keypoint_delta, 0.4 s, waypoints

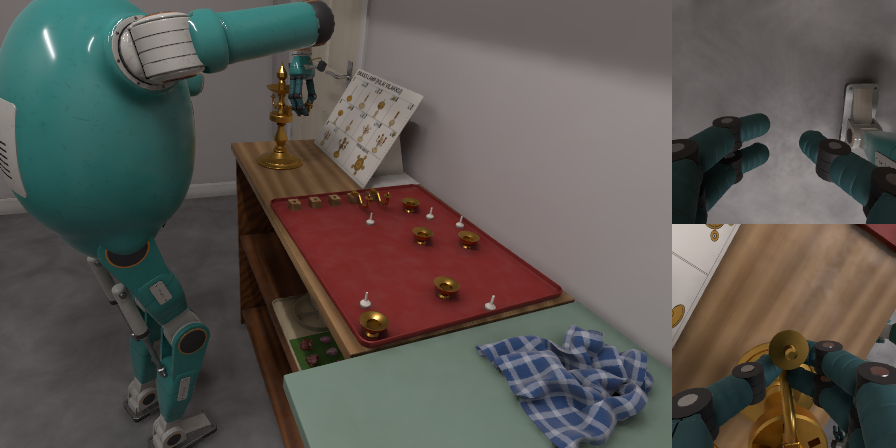R -67 312 1260, 10 97 -23, -56 -13 -82, 2, tips 0 -10 145, 12 10 146, -12 9 147. L -602 887 1285, 1 100 1, 70 0 -71, 20, tips 0 19 146, 12 -18 147, -12 -18 147. Base. Camera 1314, 4 48 88, 100 -8 0

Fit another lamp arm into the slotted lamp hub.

R502504498494501499499502506t500516493i500489495m500486494 L500500500503500497497500503t500500500i500500500m500500500 B500500500
